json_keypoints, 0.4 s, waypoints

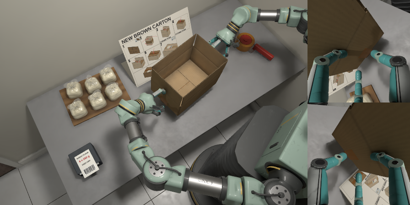R 527 -278 210, 13 74 -66, 91 17 37, 65, tips 0 -41 147, 35 20 147, -35 20 146. L 588 81 210, -12 -74 -67, -80 47 -37, 66, tips 0 42 147, 35 -20 147, -35 -21 147. Base. Camera 317 469 1252, 25 -32 -92, -79 -61 0
{"right": {"points": [510.9, -365.9, 289.5, 487.8, -285.0, 193.9, 565.5, -270.1, 225.8], "thumb": [0.0, -41.3, 146.6], "index": [34.7, 20.0, 146.6], "middle": [-35.3, 20.2, 146.3]}, "left": {"points": [603.2, 169.1, 289.8, 554.1, 101.0, 194.0, 622.5, 60.6, 225.9], "thumb": [0.0, 41.7, 147.1], "index": [34.6, -19.7, 146.7], "middle": [-35.2, -21.1, 146.7]}, "base": [0.0, 0.0, 0.000]}

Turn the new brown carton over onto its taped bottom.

{"right": {"points": [510.7, -361.0, 221.5, 481.8, -282.1, 123.0, 570.5, -264.8, 158.9], "thumb": [0.0, -41.0, 146.7], "index": [49.3, 28.7, 146.6], "middle": [-35.4, 20.3, 146.2]}, "left": {"points": [602.1, 164.2, 221.4, 548.1, 99.4, 123.3, 625.4, 53.1, 159.2], "thumb": [0.0, 42.1, 146.6], "index": [49.7, -28.7, 146.7], "middle": [-35.0, -21.5, 147.1]}, "base": [0.0, 0.1, 0.000]}
